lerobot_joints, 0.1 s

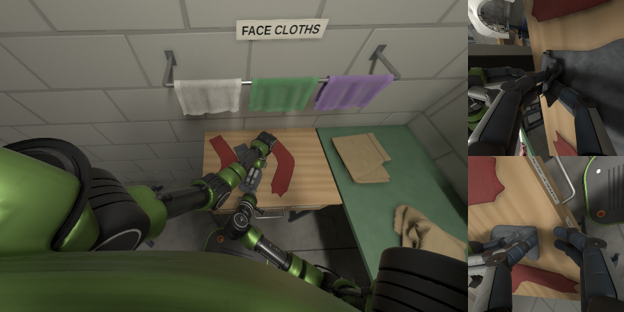R joints -70 -18 116 -61 -88 -100, 317 -8 849, 36 -8 -93, -91 21 -37, 24, tips 0 -21 145, 12 20 146, -12 20 147. L joints -27 26 60 5 -105 -165, 409 11 834, -84 19 -51, 50 -11 -86, 0, tips 0 8 145, 12 -5 147, -12 -4 148. Torso joints 648. Base. Head 14 60. Camera 98 15 1637, 48 12 -87, 24 -97 0
{"right_j1.pos": -69.5, "right_j2.pos": -18.1, "right_j3.pos": 116.0, "right_j4.pos": -60.8, "right_j5.pos": -87.5, "right_j6.pos": -100.3, "right_grip.pos": 19, "right_thumb_x.pos": 0.0, "right_thumb_y.pos": -21.0, "right_thumb_z.pos": 145.2, "right_index_x.pos": 11.5, "right_index_y.pos": 19.9, "right_index_z.pos": 146.1, "right_middle_x.pos": -11.5, "right_middle_y.pos": 19.8, "right_middle_z.pos": 146.6, "left_j1.pos": -27.0, "left_j2.pos": 26.0, "left_j3.pos": 60.3, "left_j4.pos": 4.6, "left_j5.pos": -104.7, "left_j6.pos": -165.1, "left_grip.pos": 0, "left_thumb_x.pos": 0.0, "left_thumb_y.pos": 8.0, "left_thumb_z.pos": 144.5, "left_index_x.pos": 11.5, "left_index_y.pos": -5.2, "left_index_z.pos": 147.4, "left_middle_x.pos": -11.5, "left_middle_y.pos": -4.0, "left_middle_z.pos": 148.0, "t1.pos": 648.4, "forward.pos": 0.0, "left.pos": 0.0, "turn_left.pos": 0.0, "pan.pos": 13.9, "tilt.pos": 60.0}

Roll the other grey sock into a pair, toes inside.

{"right_j1.pos": -70.0, "right_j2.pos": -13.8, "right_j3.pos": 109.1, "right_j4.pos": -64.9, "right_j5.pos": -86.2, "right_j6.pos": -97.7, "right_grip.pos": 19, "right_thumb_x.pos": 0.0, "right_thumb_y.pos": -20.9, "right_thumb_z.pos": 144.9, "right_index_x.pos": 11.5, "right_index_y.pos": 20.2, "right_index_z.pos": 146.2, "right_middle_x.pos": -11.5, "right_middle_y.pos": 19.7, "right_middle_z.pos": 146.6, "left_j1.pos": -26.9, "left_j2.pos": 27.1, "left_j3.pos": 58.3, "left_j4.pos": 4.5, "left_j5.pos": -103.7, "left_j6.pos": -165.3, "left_grip.pos": 0, "left_thumb_x.pos": 0.0, "left_thumb_y.pos": -18.9, "left_thumb_z.pos": 128.4, "left_index_x.pos": 11.5, "left_index_y.pos": 17.8, "left_index_z.pos": 134.4, "left_middle_x.pos": -11.5, "left_middle_y.pos": 20.8, "left_middle_z.pos": 133.8, "t1.pos": 648.4, "forward.pos": 0.0, "left.pos": -0.2, "turn_left.pos": 0.0, "pan.pos": 14.0, "tilt.pos": 60.0}
